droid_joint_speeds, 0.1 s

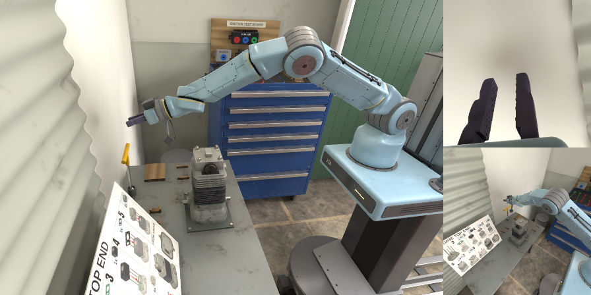R joints -8 58 -28 74 -26 -28 63, 865 -85 342, 93 -5 -37, 8 99 7, 23. Torso joints 574. Camera 746 663 691, -18 -84 -51, -98 18 5

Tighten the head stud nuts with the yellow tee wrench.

[0.30, 0.08, 0.36, -0.19, 0.92, 0.47, -0.60, 0.68, -0.001]
